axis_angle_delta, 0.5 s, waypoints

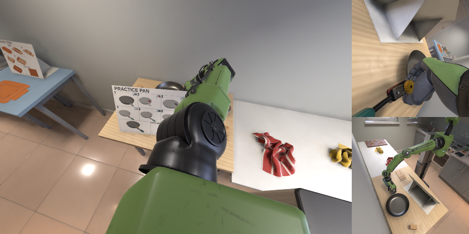R 149 -736 72, 14 -36 -92, 83 55 -8, 43, tips 14 18 124, 24 76 126, 7 75 125, -10 40 66. Base. Head -74 56. Camera 69 -69 700, 15 -54 -83, -96 -27 0

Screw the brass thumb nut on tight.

rotation: -0.32 -0.50 -0.81 0.2; gripper: 3.1; thumb: 0.0 0.7 0.0; index: 0.0 -0.8 0.0; middle: 0.0 -0.7 0.1; ring: 0.0 0.0 0.0
base: 0.0 0.0 0.0
